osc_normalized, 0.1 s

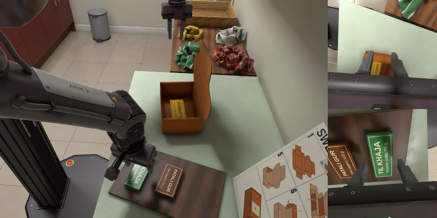R 381 -261 49, 8 19 -98, -91 41 0, 62. L 530 229 226, 0 -4 -100, 100 9 0, 36. Base. Camera 421 -657 641, 6 73 -68, 100 -6 1

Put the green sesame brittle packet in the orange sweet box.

[0.000, 0.003, -0.038, -0.001, 0.005, 0.000, -0.12, 0.000, 0.000, 0.000, 0.000, 0.000, 0.000, 0.34, 0.000, 0.000, 0.000]
